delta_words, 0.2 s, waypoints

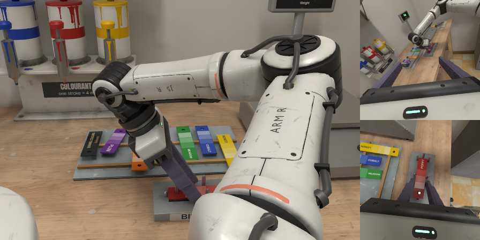R 28 416 541, 52 85 5, 9 0 -100, 42. L -322 179 324, 68 38 63, 55 30 -78, 128. Camera 458, 0 44 90, 100 -1 0

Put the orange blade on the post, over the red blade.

R left 4 up 46 away 5 tipaway 0
